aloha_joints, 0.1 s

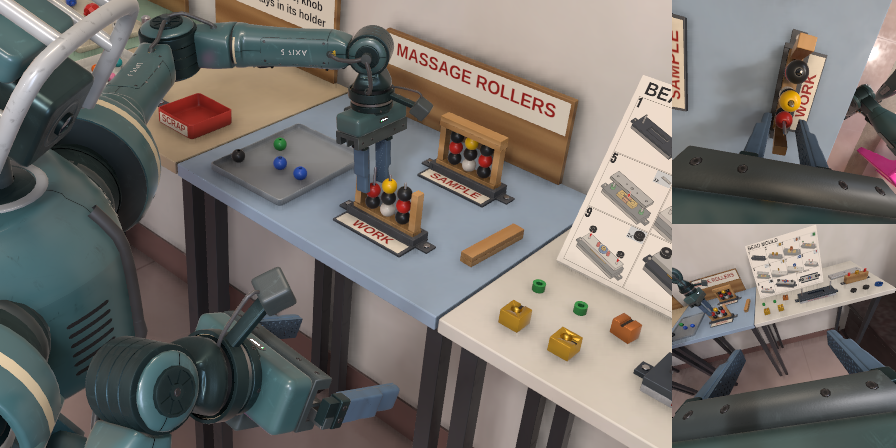R joints 50 58 -5 141 -91 76 23, 374 -157 273, 62 66 -42, 73 -68 0, 110. L joints -46 95 51 93 -82 89 -33, 407 499 73, 8 -9 -99, -66 -75 1, 33. Torso joints 278. Base. Camera 385 -776 820, -2 84 -55, 100 5 4
[-0.800, 1.667, 0.884, 1.629, -1.425, 1.556, -0.580, 0.30, 0.868, 1.018, -0.096, 2.457, -1.594, 1.325, 0.394, 1.00, 0.278, 0.000, 0.000, 0.000]

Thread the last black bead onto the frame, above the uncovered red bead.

[-0.737, 1.681, 0.911, 1.610, -1.406, 1.640, -0.573, 0.31, 0.867, 1.019, -0.095, 2.457, -1.594, 1.325, 0.393, 1.00, 0.278, 0.000, 0.000, 0.000]
